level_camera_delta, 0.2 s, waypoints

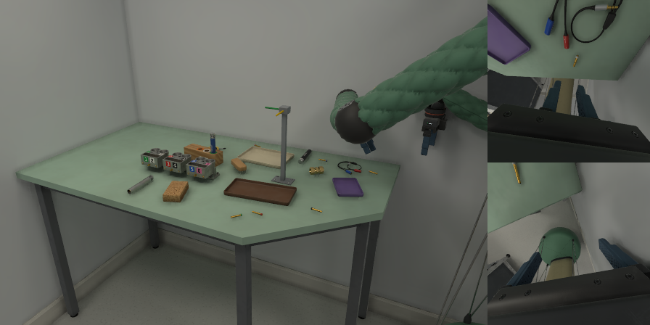R 685 538 1353, 0 100 0, 59 0 81, 110. L 479 560 1391, 39 83 -40, 71 0 70, 30. Base. Camera 658, -1 40 92, 100 1 0

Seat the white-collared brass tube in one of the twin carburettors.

R500500500500500500500 L508527505498501497500 B500500500
